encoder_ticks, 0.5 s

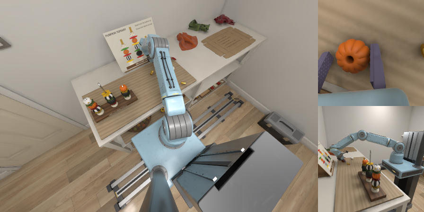R joints 25 71 14 55 -67 99 -64, 613 -276 30, -47 -26 -84, -50 87 1, 63. Torso joints 555. Camera -8 147 702, 37 -27 -89, -58 -81 0
2333,2855,2208,2674,1285,3174,1322,63,555

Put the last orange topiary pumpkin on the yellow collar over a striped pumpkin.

2333,2856,2207,2672,1285,3175,1321,40,555
